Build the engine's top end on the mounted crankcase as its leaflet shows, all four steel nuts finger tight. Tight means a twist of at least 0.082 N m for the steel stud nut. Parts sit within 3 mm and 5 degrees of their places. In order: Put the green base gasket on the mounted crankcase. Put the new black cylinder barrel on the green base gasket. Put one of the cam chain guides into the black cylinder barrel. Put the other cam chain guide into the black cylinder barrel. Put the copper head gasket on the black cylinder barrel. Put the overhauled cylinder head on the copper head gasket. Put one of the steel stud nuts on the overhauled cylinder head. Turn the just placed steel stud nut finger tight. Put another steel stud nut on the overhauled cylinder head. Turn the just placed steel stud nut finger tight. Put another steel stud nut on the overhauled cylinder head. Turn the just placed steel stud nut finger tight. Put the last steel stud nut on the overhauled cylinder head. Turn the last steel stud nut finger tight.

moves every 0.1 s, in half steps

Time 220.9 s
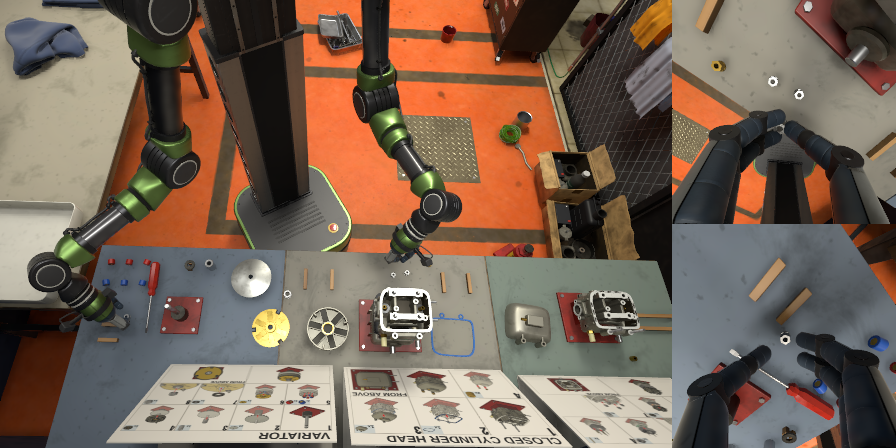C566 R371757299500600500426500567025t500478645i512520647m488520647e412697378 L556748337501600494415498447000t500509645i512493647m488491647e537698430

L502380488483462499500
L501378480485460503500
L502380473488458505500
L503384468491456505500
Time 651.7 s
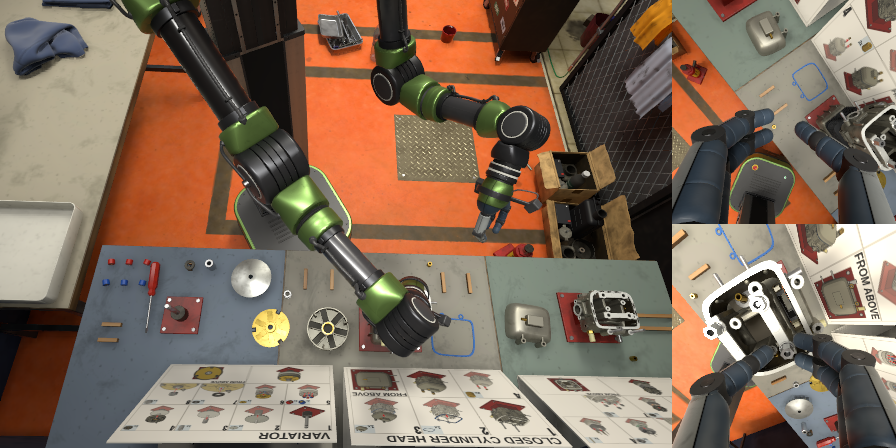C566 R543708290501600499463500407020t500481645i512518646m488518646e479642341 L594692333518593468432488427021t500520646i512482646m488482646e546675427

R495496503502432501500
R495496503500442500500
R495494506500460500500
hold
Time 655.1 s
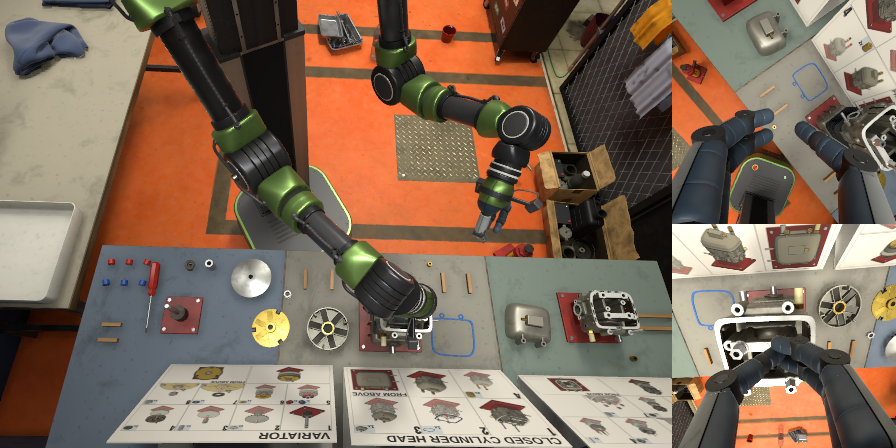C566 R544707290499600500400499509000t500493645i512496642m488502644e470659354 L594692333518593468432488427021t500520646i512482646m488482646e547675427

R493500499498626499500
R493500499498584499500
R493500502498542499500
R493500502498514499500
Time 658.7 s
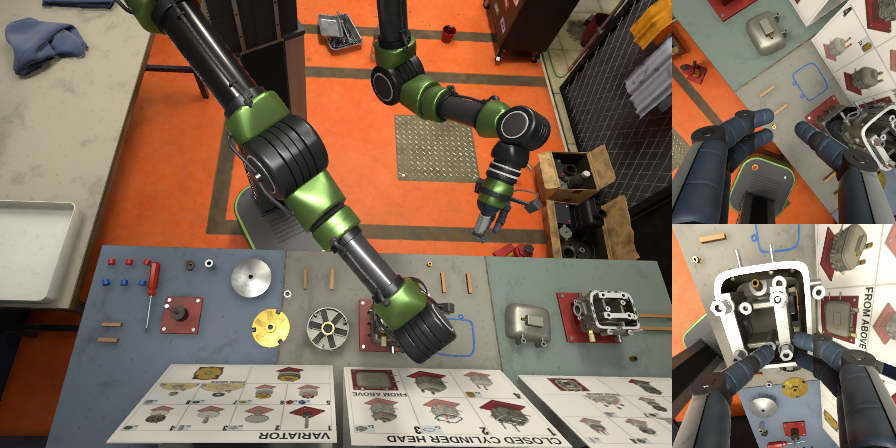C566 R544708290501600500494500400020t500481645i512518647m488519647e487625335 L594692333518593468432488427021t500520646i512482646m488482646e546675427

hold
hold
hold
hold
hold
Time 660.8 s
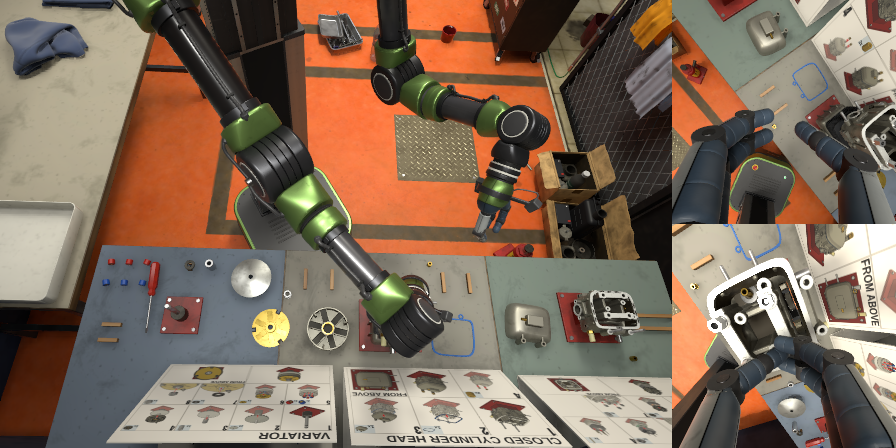C566 R544707291500600500461500408000t500496643i512499643m488499644e481638340 L594692333518593468432488427021t500520646i512482646m488482646e547675427

R498498496500602500500
R498498496501624498500
R497498495500636497500
R494498495500640497500
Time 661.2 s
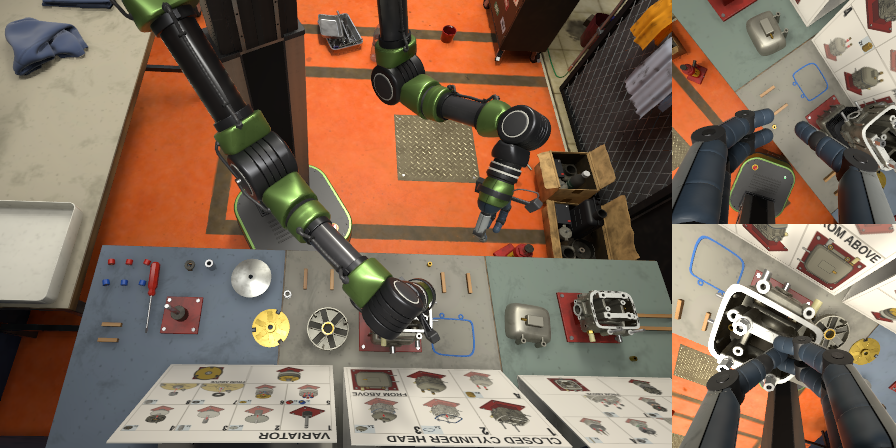C566 R545707291499600500410499456000t500495644i512498643m488499643e474652348 L594692333518593468432488427021t500520646i512482646m488482646e547675427

R493498496500640497500
R491498498500640497500
R491498498498640499500
R490498500498612499500
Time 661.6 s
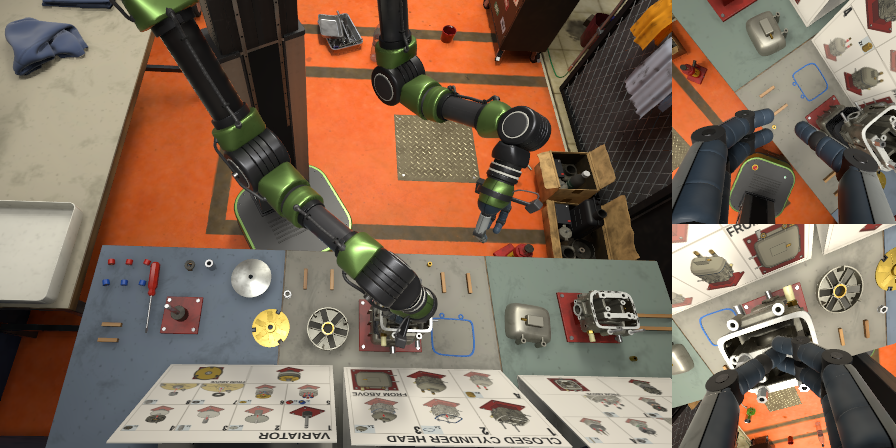C566 R545707289499600500407499536000t500494644i512497642m488498643e469662357 L594692333518593468432488427021t500520646i512482646m488482646e547675427

R492498501498566499500
R492498504498528499500
hold
hold
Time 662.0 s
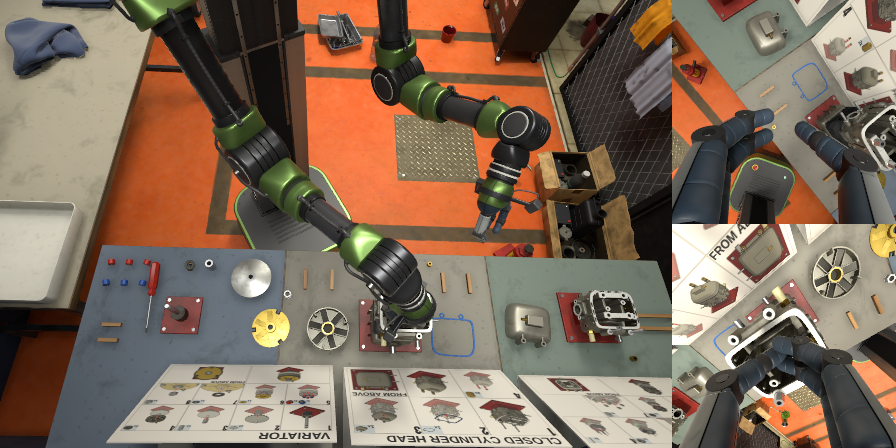C566 R544707289500600500416500554000t500494644i512497642m488499643e469663360 L594692333518593468432488427021t500520646i512482646m488482646e546675427

hold
R496498502500500500500
hold
hold
hold
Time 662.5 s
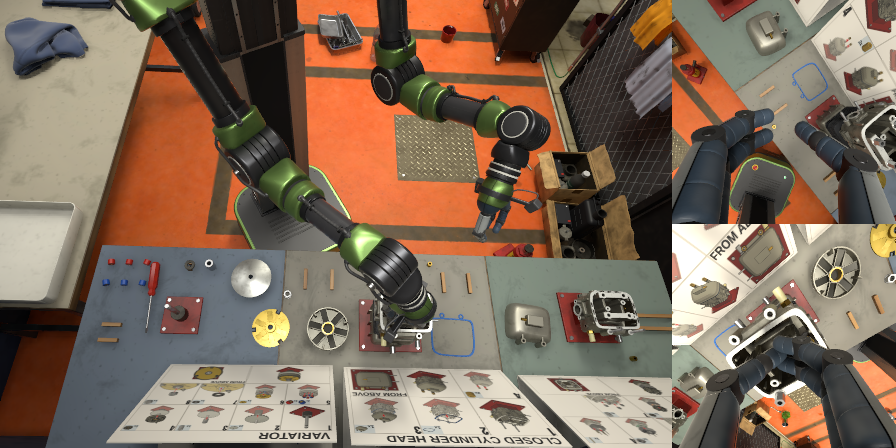C566 R545707289500600499416501554000t500494644i512498642m488499643e469663360 L594692333518593468432488427021t500520646i512482646m488482646e546675427

R496498502
hold
R496498502
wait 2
Rt500505497i500503501m500502500
Rt500496500i500510503m500509502
Rt500488502i500516504m500516503
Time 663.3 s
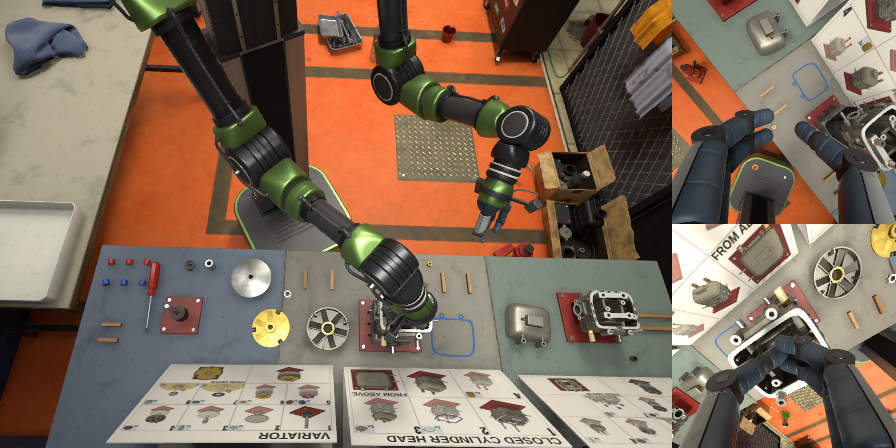C566 R545707289500600499416501554000t500494643i512500643m488502643e469663360 L594692333518593468432488427021t500520646i512482646m488482646e546675427

Rt500487502i500517504m500517503
Ri500518504m500517504
Ri500519505m500517504
Ri500520504m500518504
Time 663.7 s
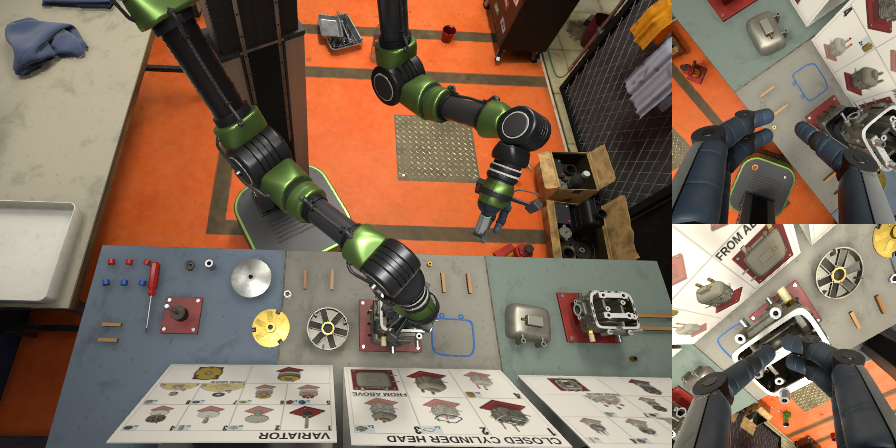C566 R546706288501600499416501554008t500482645i512507643m488509644e469662360 L594692333518593468432488427021t500520646i512482646m488482646e547675427

Ri500521505m500518504
Ri500522505m500519505
R487504510502498501500i500523505m500520505
R484506513503468503500i500524505m500521505
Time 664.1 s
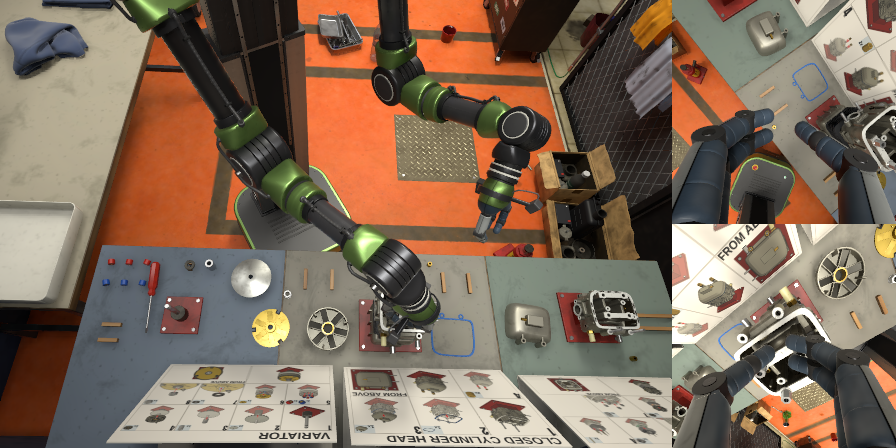C566 R546706288501600499415502553012t500482645i512511644m488511644e470662359 L594692333518593468432488427021t500520646i512482646m488482646e546675427

R480508518502422504500i500525506m500522506
R479510519502384504500i500524505m500522506
R488506511500366500500i500506502m500507502
R499498502500362497500i500489498m500491498
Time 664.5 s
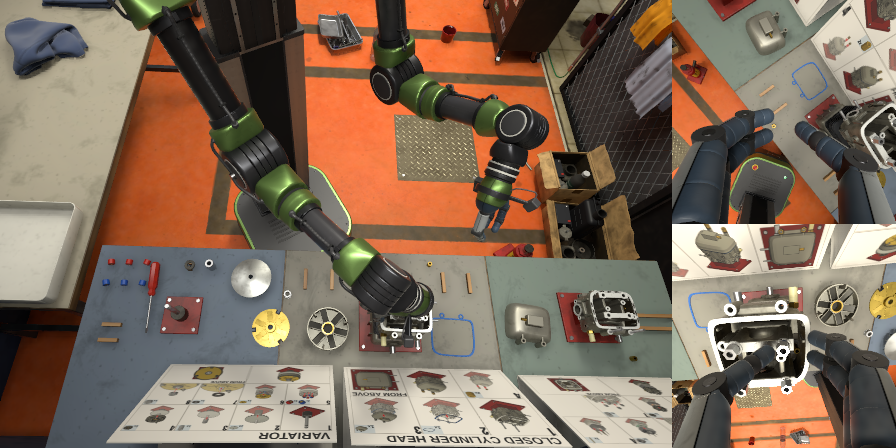C566 R543707290499600499400498490032t500482645i512531649m488531649e469660355 L593692333518593468432488427021t500520646i512482646m488482646e546675427

R502498501503360497500i500485498m500487498
R502496504503360497500i500488498m500489498
R498496506501360498500
R495496509501378498500m500497499
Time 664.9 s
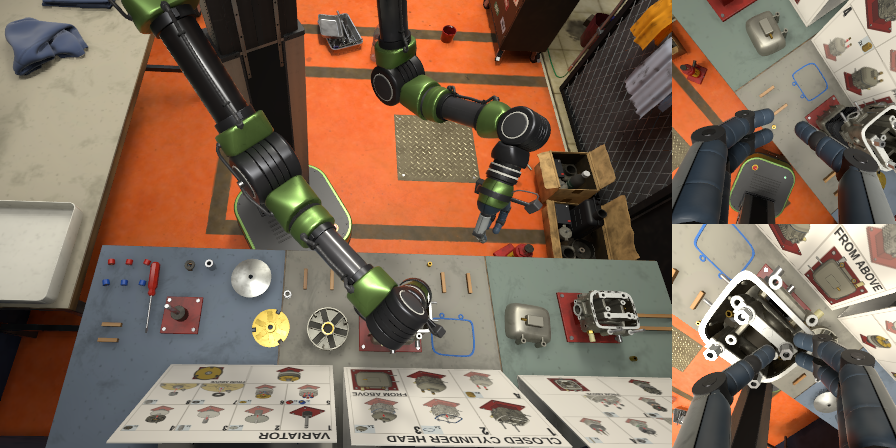C566 R543708290500600498440499420019t500482645i512518647m488518647e476648345 L594692332518593468432488427021t500520646i512482646m488482646e547675427

R495494506503402500500
R495494506503424500500
R495496503500432500500
R496496505500444500500
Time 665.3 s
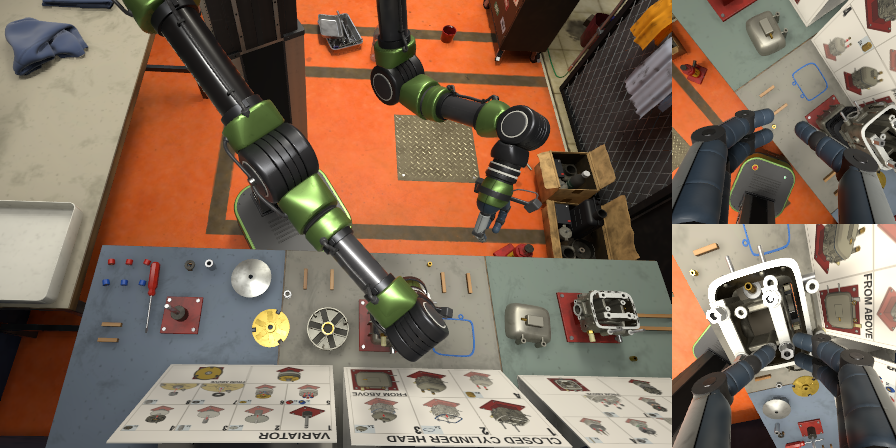C566 R543708290501600500484500401018t500482645i512517647m488518647e483634338 L594692333518593468432488427021t500520646i512482646m488482646e546675427

hold
R495494506
R492496506500496500500
hold
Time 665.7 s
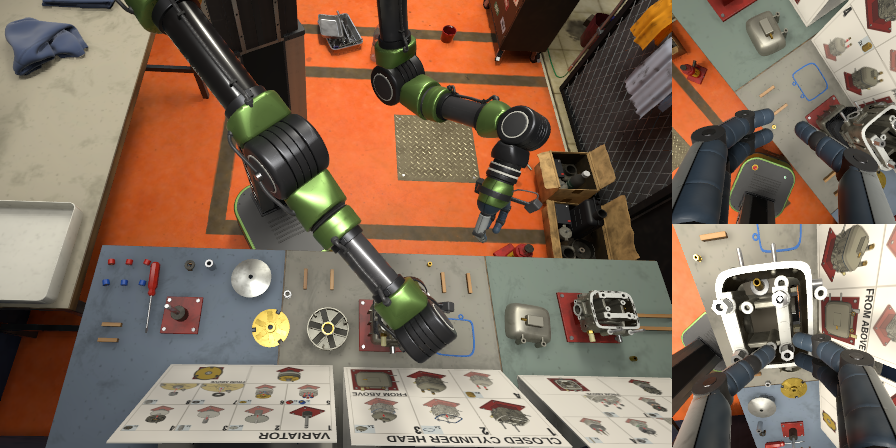C566 R544708290501600500495500400018t500482645i512517647m488518647e487625335 L594692333518593468432488427021t500520646i512482646m488482646e546675427

hold
Rt500503500i500496500m500497500
Rt500505500i500494500m500495500
Rm500495500
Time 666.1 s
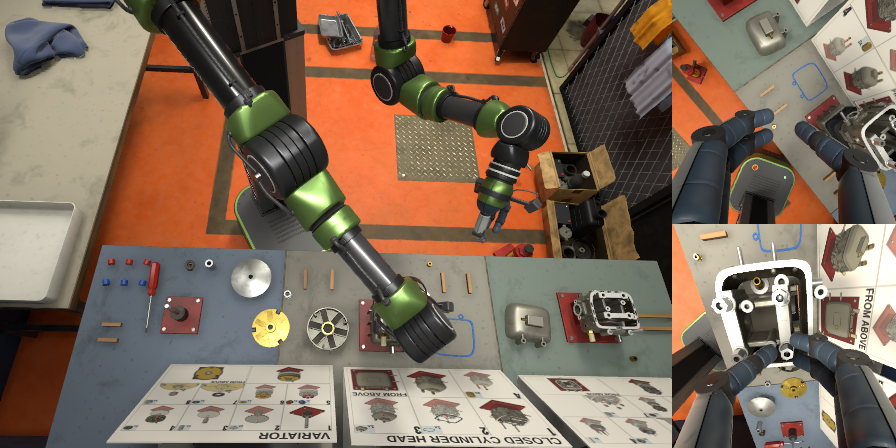C566 R543708290501600500495500400011t500485645i512513647m488515647e487625335 L594692333518593468432488427021t500520646i512482646m488482646e546675427

Rt500505500i500494500m500495500
Rt500505500i500494500m500495500
Rt500505500i500494500m500495500
Rt500501500i500499500m500499500
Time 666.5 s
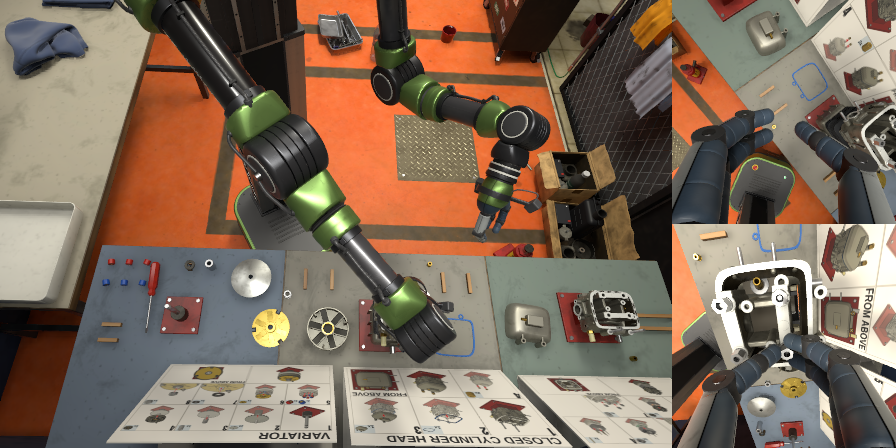C566 R543707290501600500495500400003t500489646i512508647m488511647e487625335 L594692333518593468432488427021t500520646i512482646m488482646e546675427

Rt500505498i500495498m500495498
Rt500509496i500493497m500492497
Rt500511495i500492496m500490496
Rt500507497i500496498m500494498
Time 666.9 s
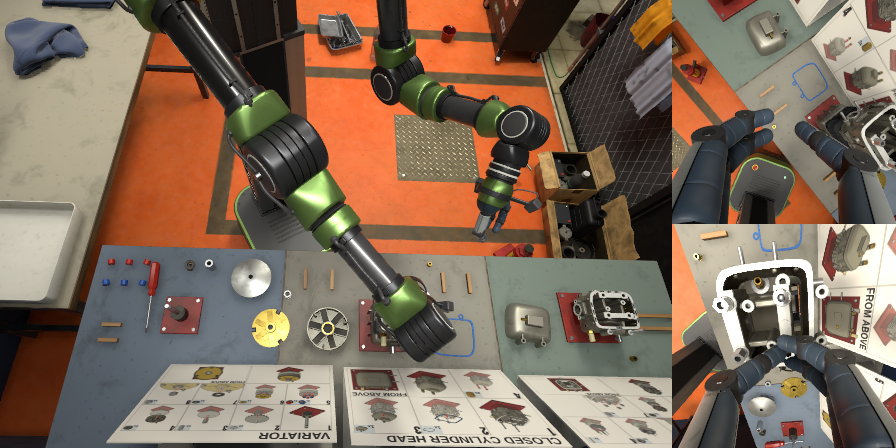C566 R543708291500600500495500400000t500494644i512501644m488506646e487625335 L594692333518593468432488427021t500520646i512482646m488482646e546675427

Ri500498499
R496496502500502500500t500505498i500499500m500496498
R496496502500518500500t500506497m500496498
R499496502500538500500t500507497i500498499
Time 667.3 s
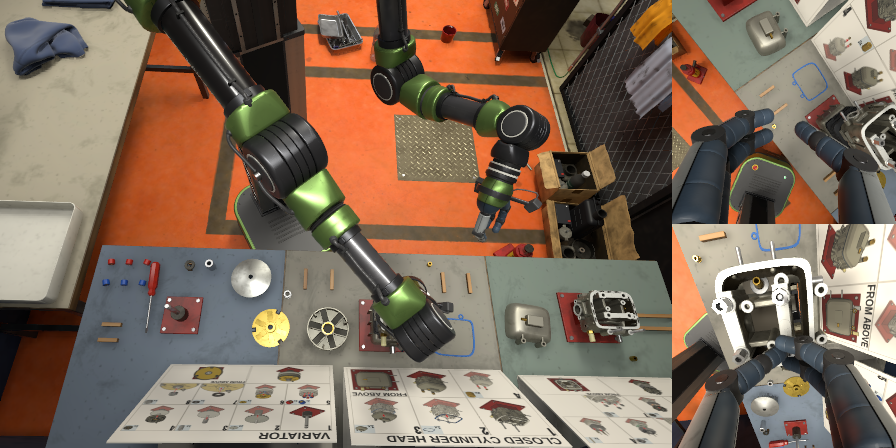C566 R543708291500600500489500401000t500494644i512500644m488504645e487625335 L594692333518593468432488427021t500520646i512482646m488482646e547675427

R499496502498554499500
R499496502498560499500
R497496500498574499500
R498498499500600500500
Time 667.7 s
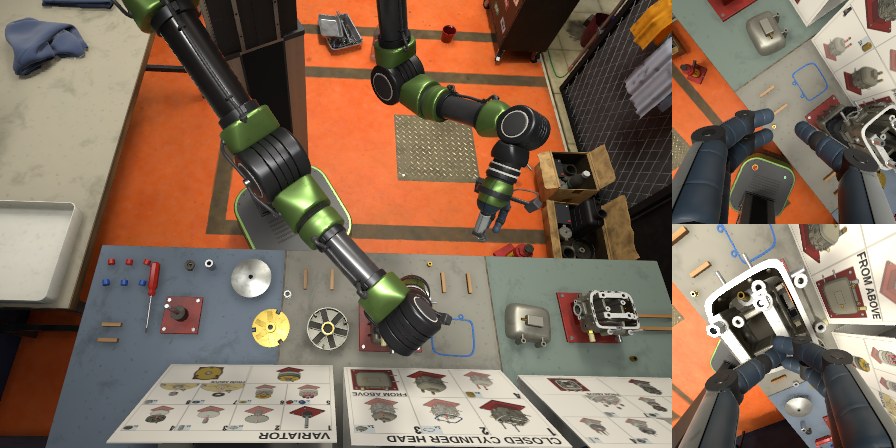C566 R544707291500600499453499412000t500494644i512498642m488503644e480641341 L594692333518593468432488427021t500520646i512482646m488482646e547675427

R498498496501622498500
R498498496501634498500
R497498495500640497500
R494500495500640497500
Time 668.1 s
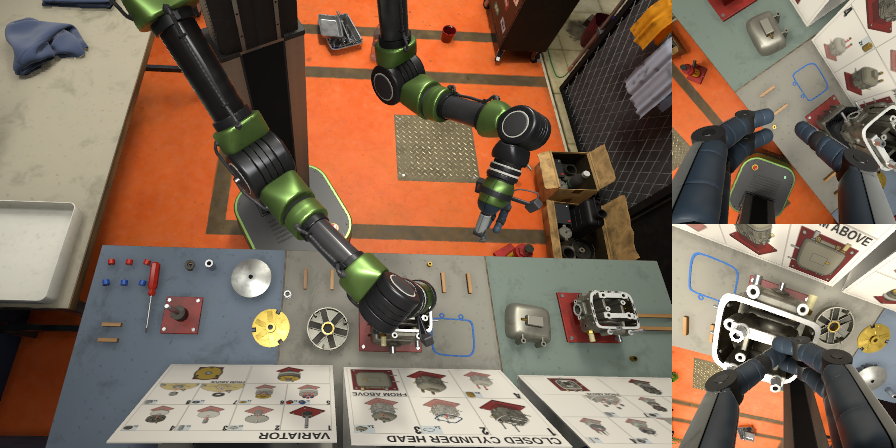C566 R544707290499600500408499462000t500494644i512497642m488501643e472655350 L594692333518593468432488427021t500520646i512482646m488482646e547675427

R493500496498640499500
R491500498498640499500
R491498498498620499500
R492498501497576497500
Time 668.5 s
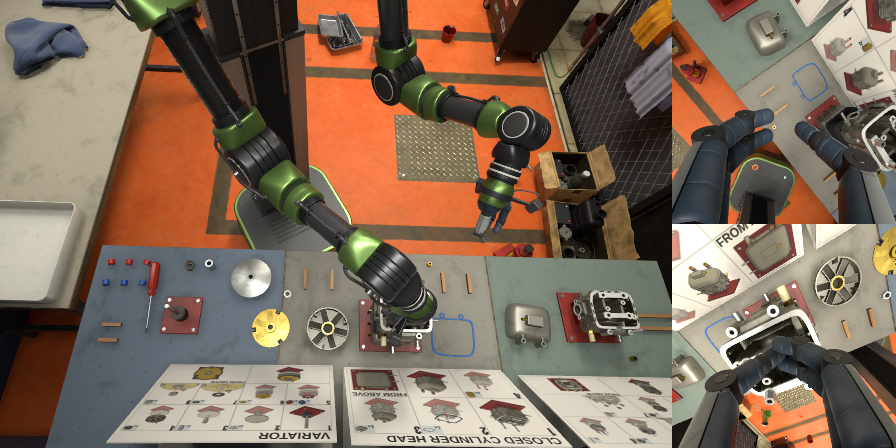C566 R544707289499600500411499546000t500493644i512497642m488500643e469662359 L594692333518593468432488427021t500520646i512482646m488482646e547675427

hold
R492500504t500509496
R492500504500504500500
hold
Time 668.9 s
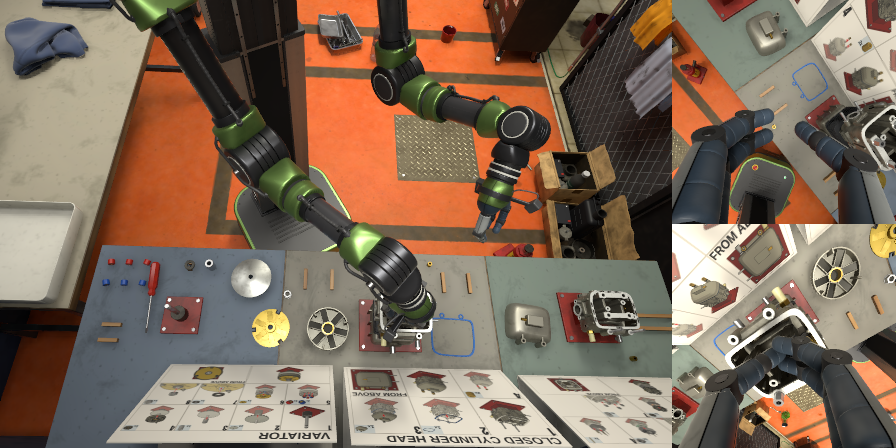C566 R544707289500600499416501554000t500493644i512497642m488500643e469663360 L594692333518593468432488427021t500520646i512482646m488482646e546675427

hold
R496498502500500500500
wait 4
Rt500505497i500503501m500502501
Rt500497500i500510503m500508503
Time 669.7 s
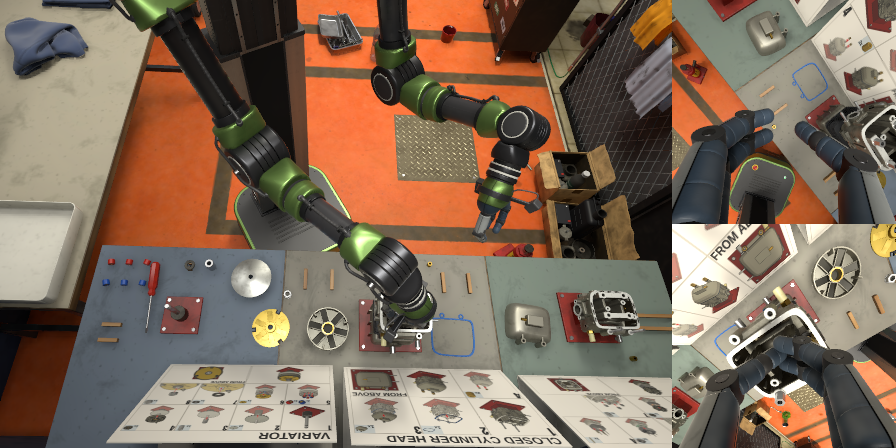C566 R545707289500600499416501554000t500494644i512498643m488501643e469663360 L594692333518593468432488427021t500520646i512482646m488482646e546675427

Rt500489501i500517504m500514503
Rt500488502i500518504m500515503
Ri500519504m500516503
Ri500521505m500517503
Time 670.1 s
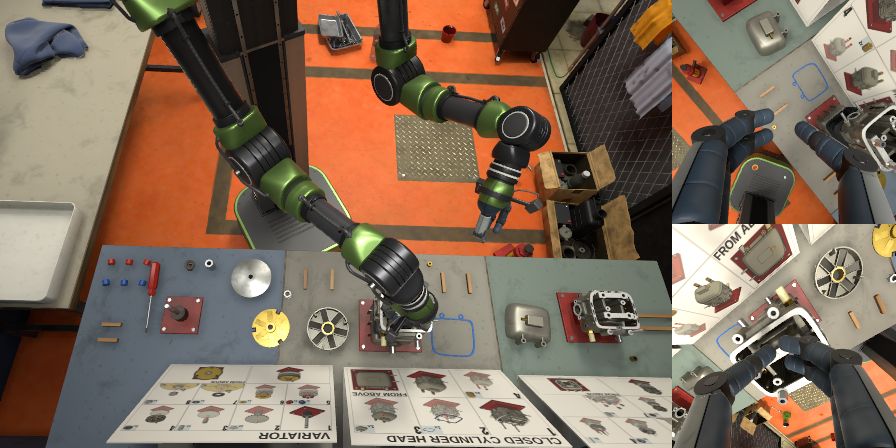C566 R546707288501600499416501554006t500483646i512504642m488508643e469663360 L594692333518593468432488427021t500520646i512482646m488482646e546675427

Ri500522506m500517504
Ri500524507m500518505
Ri500526507m500518505
R484502510502498501500i500528506m500518505
R483504512503468503500i500529506m500519505
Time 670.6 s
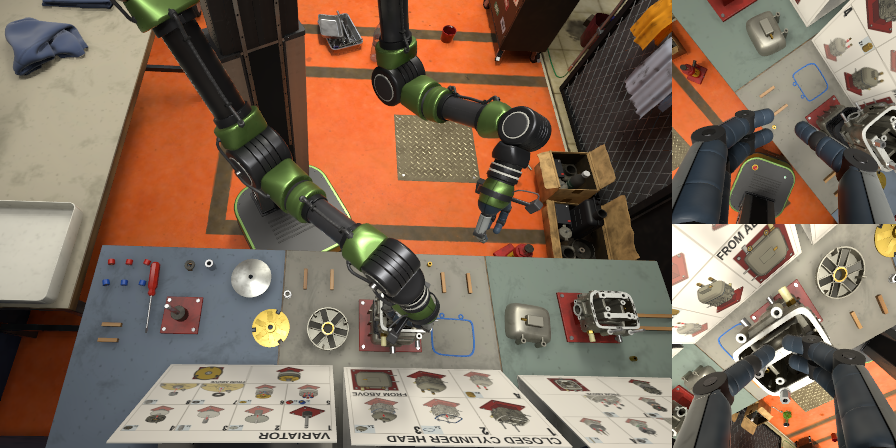C566 R546706288501600498416502554010t500482646i512507643m488512644e469663360 L594692333518593468432488427021t500520646i512482646m488482646e546675427

R480506515502422504500i500531506m500520505
R479506516502384504500i500533506m500521506
R477506515500366503500i500535506m500522506
R476506511502362501500i500537506m500523506
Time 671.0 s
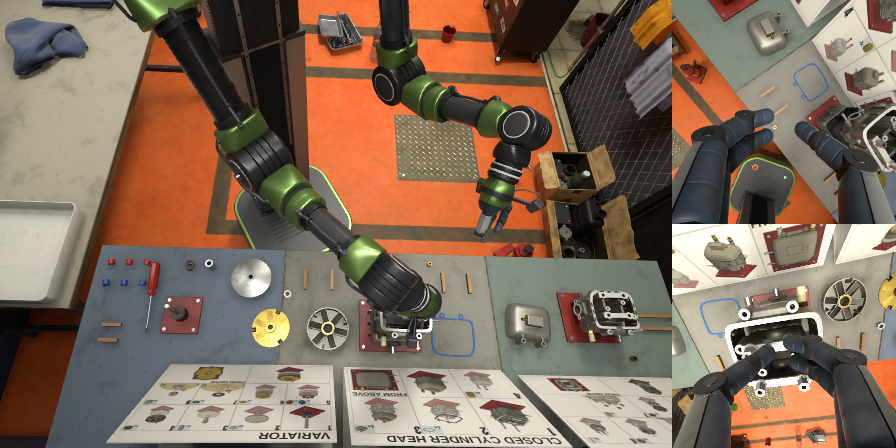C566 R547706290500600499400500500011t500482646i512508643m488512644e470660355 L595692333518593468432488427021t500520646i512482646m488482646e546675427

R474506507502360501500i500538506m500525506
R473508501502360501500i500539505m500526506
R474508497502362501500i500539505m500527506
R483512499503376500500i500519502m500519504
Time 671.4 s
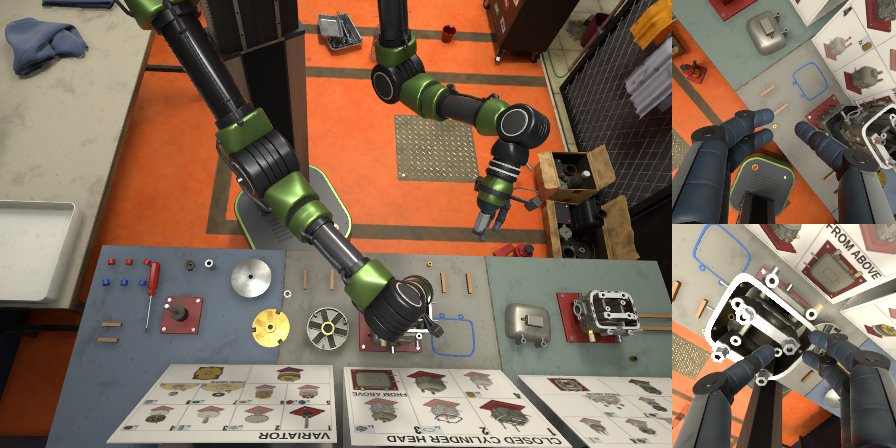C566 R543708291500600498432499426037t500482646i512541649m488532650e475648345 L593692333518593468432488428021t500520646i512482646m488482646e546675427

R497496500503398500500i500483499m500491499
R502496507502418501500i500474498m500483497
R500494510502428501500i500477497m500484496
R497494510500448500500m500491498
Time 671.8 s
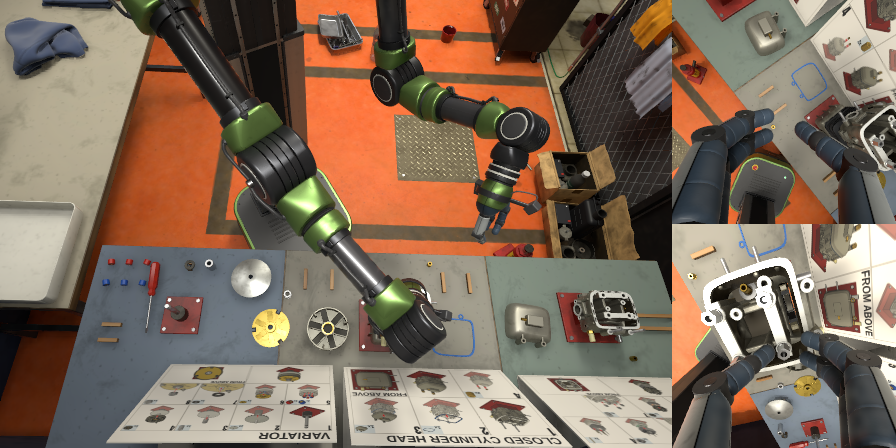C566 R543708290501600500481500402023t500482646i512523648m488521648e484632337 L594692332518593468432488427021t500520646i512482646m488482646e546675427

R492494509500470500500i500494499m500496499
hold
hold
hold
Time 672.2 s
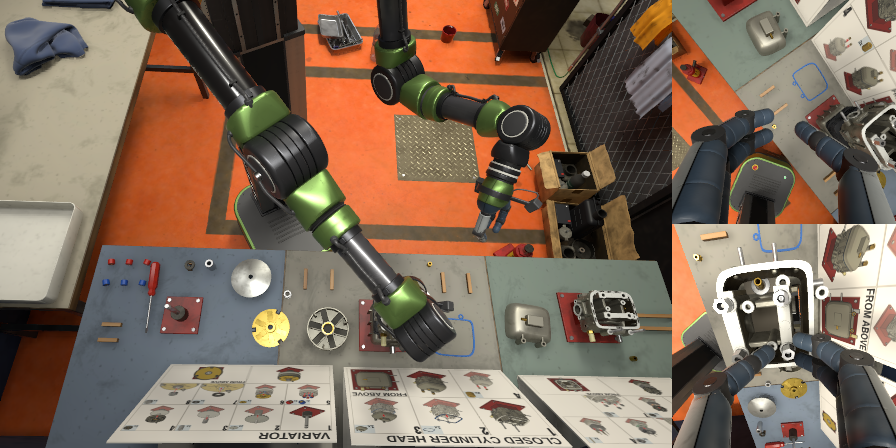C566 R543708291501600500495500400018t500482646i512517647m488518647e487625335 L594692333518593468432488427021t500520646i512482646m488482646e546675427

hold
hold
R495494503t500499500i500501500m500501500
Rt500498500i500502500
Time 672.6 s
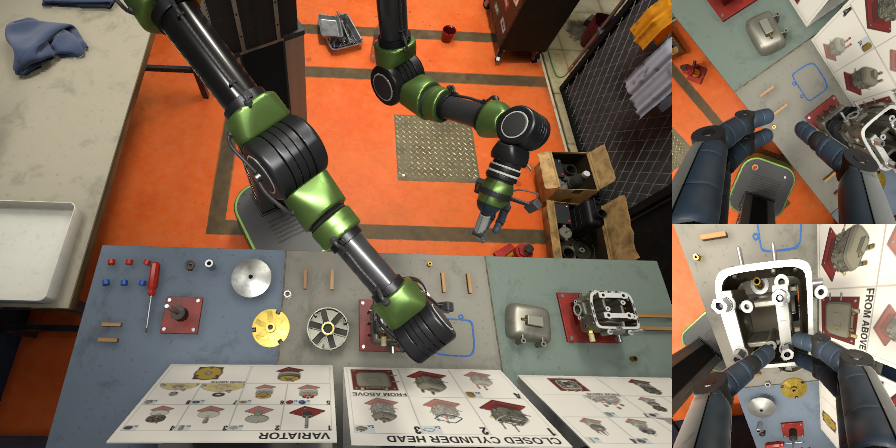C566 R543708290501600500495500400018t500482646i512517647m488518647e487625335 L594692333518593468432488427021t500520646i512482646m488482646e546675427

hold
hold
hold
hold
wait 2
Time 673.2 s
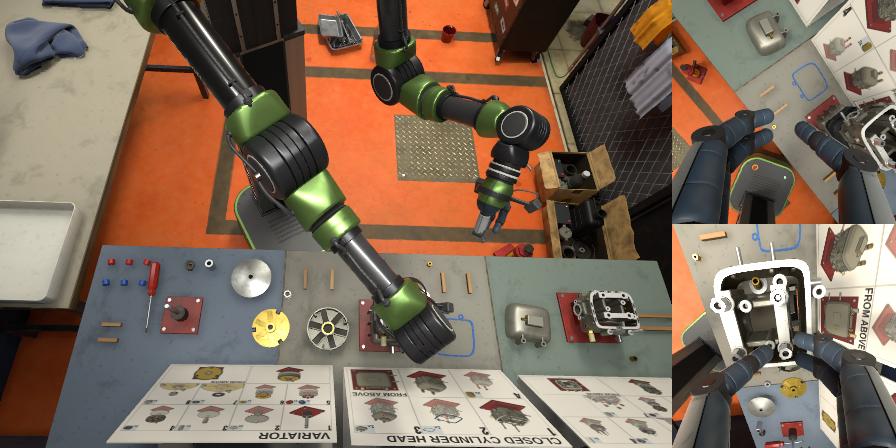C566 R543707290501600500495500400021t500480646i512519647m488519647e487624335 L594692333518593468432488427021t500520646i512482646m488482646e546675427

R491496495500528500500
R487494484500558500500
R481494485500584500500
R481494492500596500500
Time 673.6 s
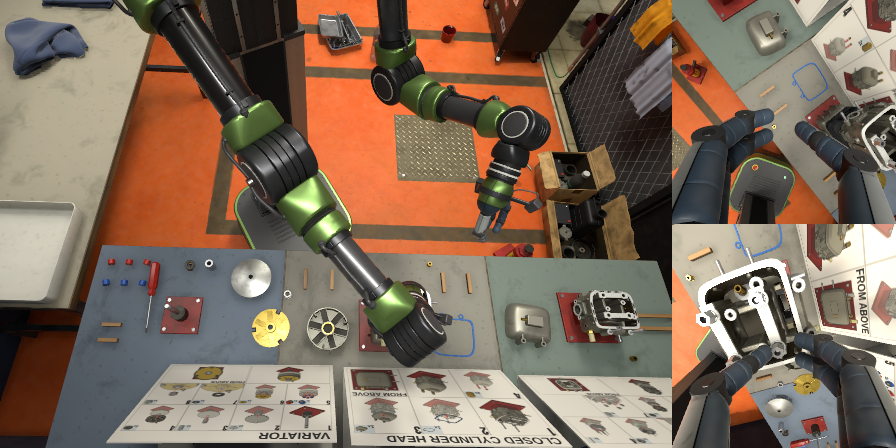C566 R542707288500600500468500405023t500479646i512519647m488519647e482635337 L594692333518593468432488427021t500520646i512482646m488482646e546675427

R480496502500606500500
R484496507500614500500
R487498513501620498500t500505498
R490498512501622498500t500507498
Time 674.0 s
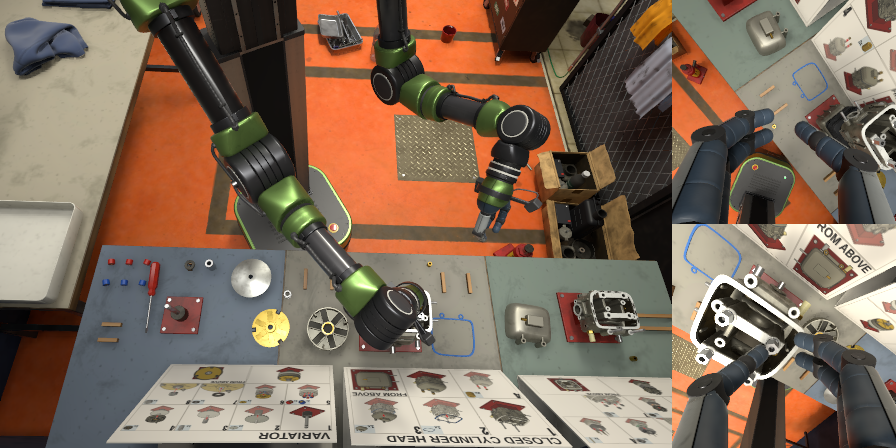C566 R540707289499600500417499445026t500475647i512519647m488519647e472653347 L594692333518593468432488427021t500520646i512482646m488482646e547675427

R493498512500624497500
R494498513498624499500t500508498
R495498512498622499500t500509497
R497498513497622500500t500510497
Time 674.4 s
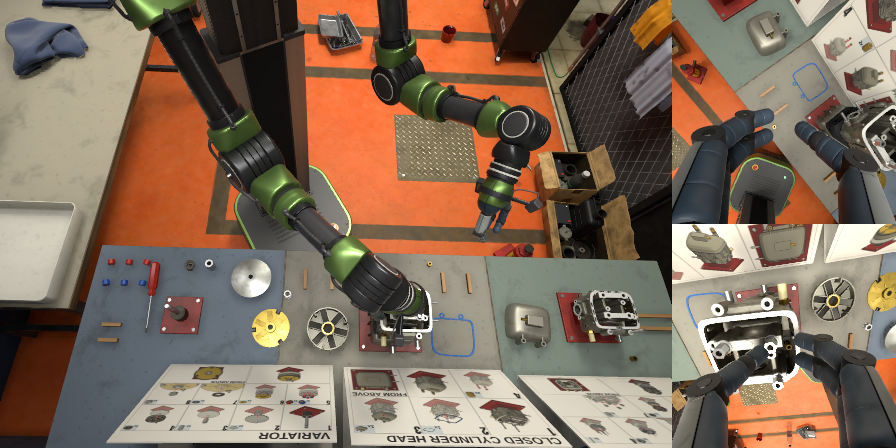C566 R540707292500600501401500515026t500475647i512519647m488519647e466664358 L594692333518593468432488427021t500520646i512482646m488482646e547675427

R502500504497594500500t500511497
R509502495497554500500t500513497
R511502486t500513496
R511500486t500512496
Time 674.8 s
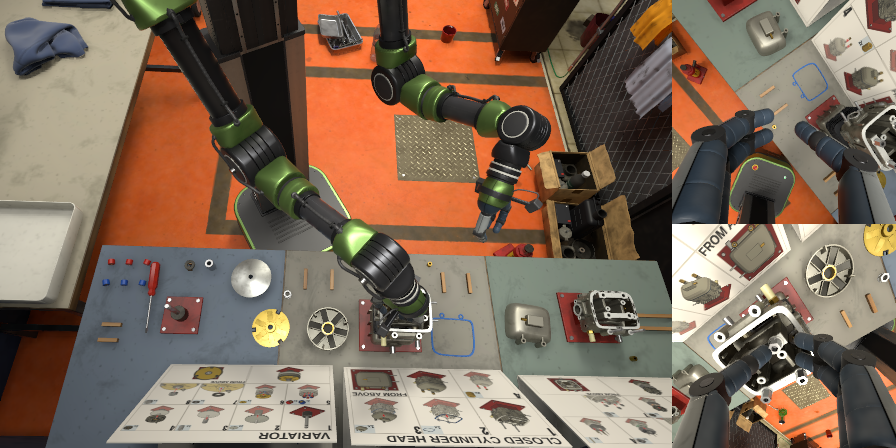C566 R542707292501600501415500553021t500480645i512519647m488519647e467665362 L594692333518593468432488427021t500520646i512482646m488482646e546675427

R506498489499474502500
R503500497499434502500t500506498
R500500500499402502500t500503499
R499498502498386499500t500501500
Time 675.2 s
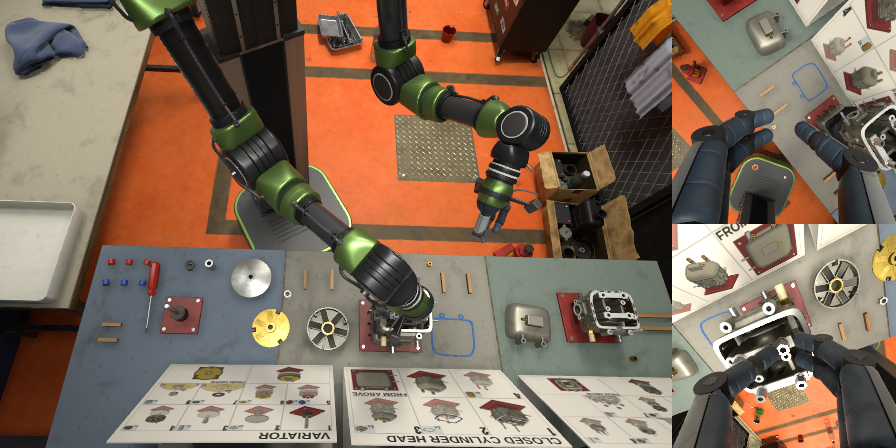C566 R543707290499600501404499527015t500486643i512519647m488519647e468662358 L594692333518593468432488427021t500520646i512482646m488482646e546675427

R497498503498382499500t500499501
R497498503500380497500t500498501
R497498503501380498500t500497501
R499498504501382498500t500496501
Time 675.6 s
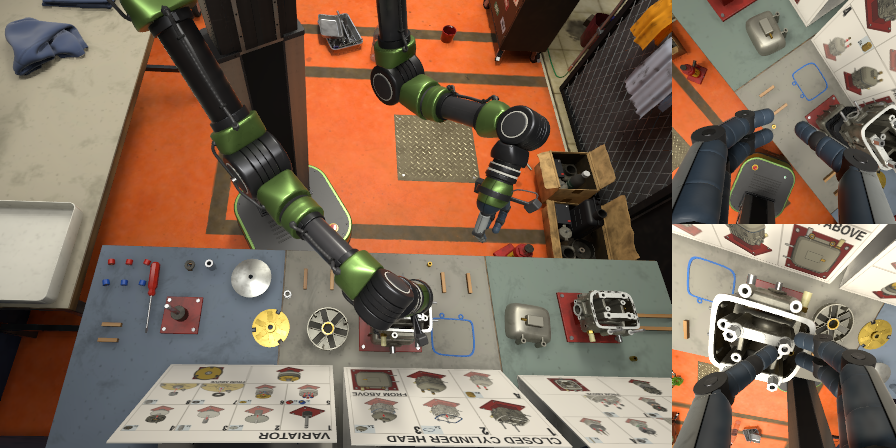C566 R543707291499600499410499457017t500485644i512519647m488519647e471655350 L594692333518593468432488427021t500520646i512482646m488482646e546675427

R499496504501382498500t500496501
R496496505501384498500t500497501
R496496505503410500500
hold
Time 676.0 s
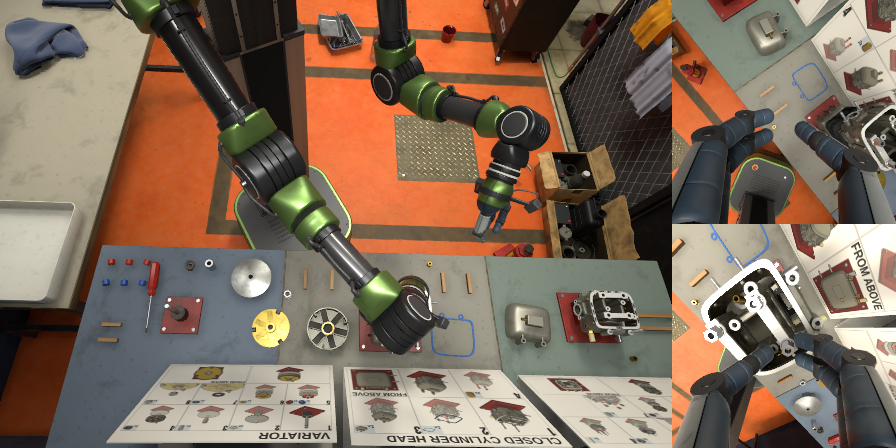C566 R543707291500600500456500410021t500481645i512519647m488519647e479642341 L594692333518593468432488427021t500520646i512482646m488482646e546675427

R496496505500480500500t500499500
R496496505
hold
hold
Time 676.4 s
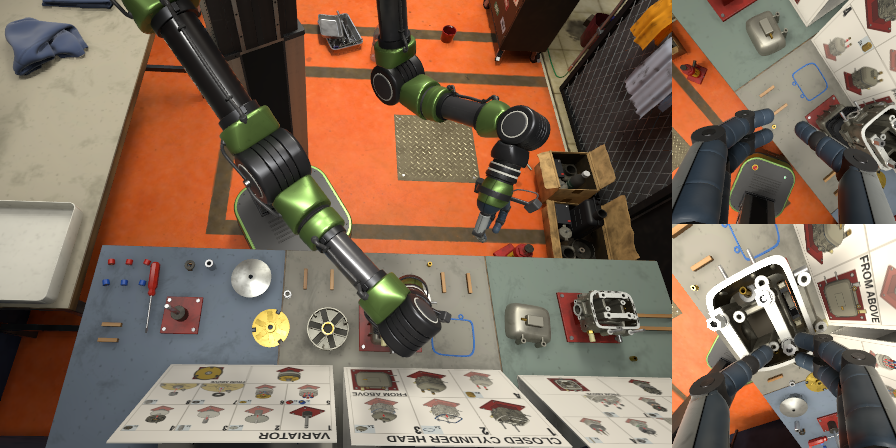C566 R543707291500600500464500407021t500480645i512519647m488519647e480640341 L594692333518593468432488427021t500520646i512482646m488482646e546675427

R490496490500516500500
R485496477500536500500
R479496478500564500500
R478496489500586500500
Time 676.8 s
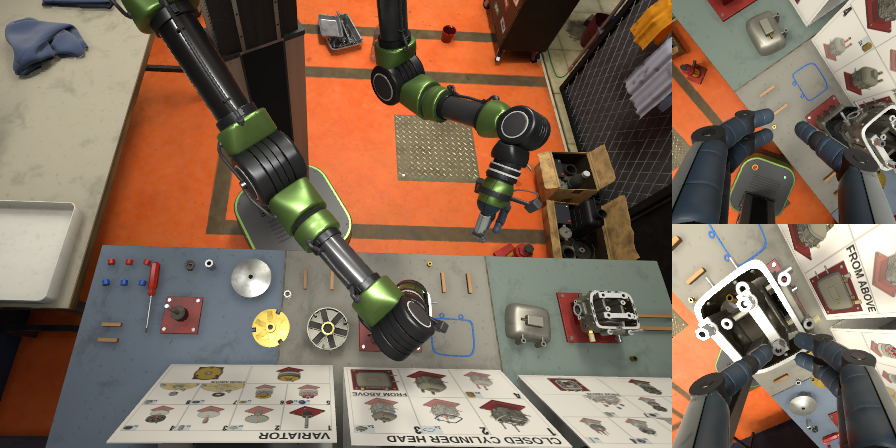C566 R542707288500600500447500415023t500479646i512519647m488519647e477643341 L594692333518593468432488427021t500520646i512482646m488482646e546675427

R480496502500600500500
R485498509501608498500
R488498511501610498500t500506499
R490500512498610499500t500507499
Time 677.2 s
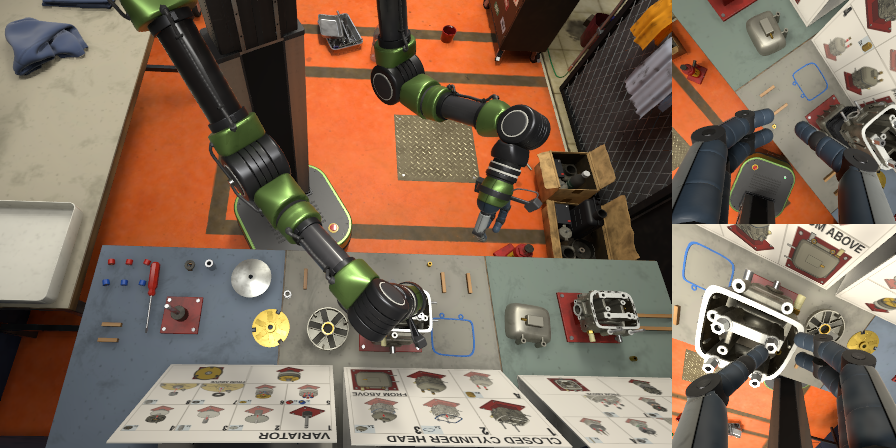C566 R539706290500600501408500461026t500475646i512519647m488519647e469656350 L594692333518593468432488427021t500520646i512482646m488482646e547675427

R493500512498608499500t500508499
R495500512498608499500t500509498
R495500512498610499500t500510497
R498500509499604502500t500511497
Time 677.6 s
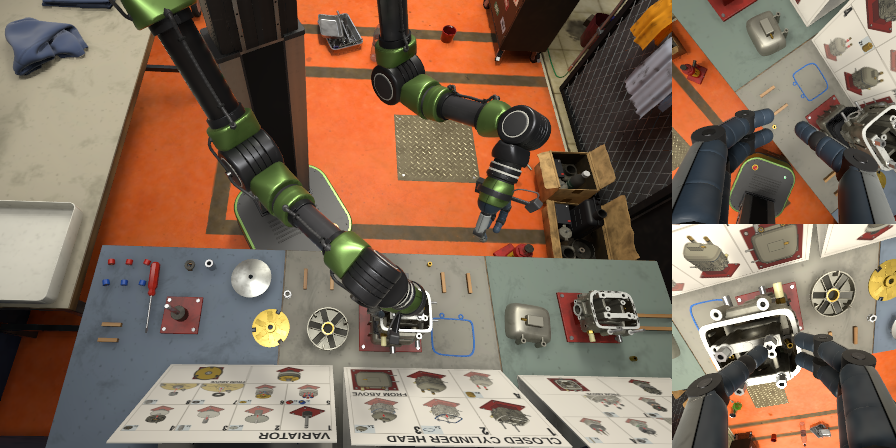C566 R540706292500600501403500524026t500475647i512519647m488519647e465664360 L594692333518593468432488427021t500520646i512482646m488482646e547675427

R504502501497574500500t500512497
R510504490t500513496
R511504486t500512496
R510502488499498502500
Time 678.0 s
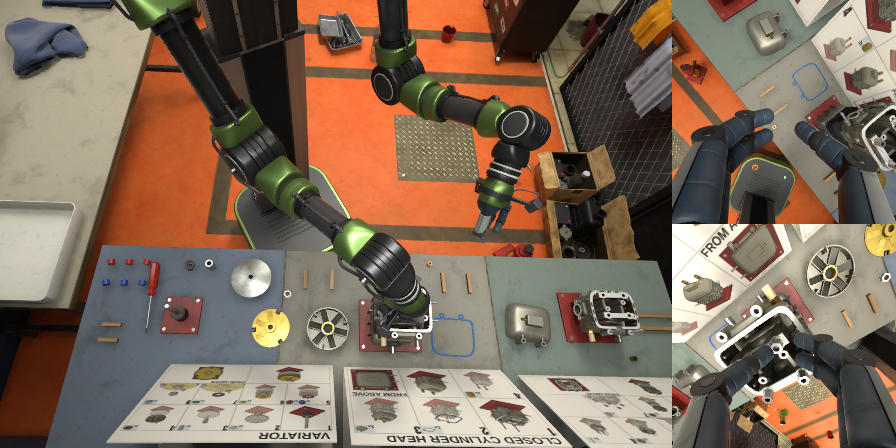C566 R542707291501600500415501553019t500482645i512519647m488519647e467665362 L594692333518593468432488427021t500520646i512482646m488482646e546675427

R505498494499462502500
R500500500499422502500
R497498503500394500500t500502500
R497498503500382500500t500501500
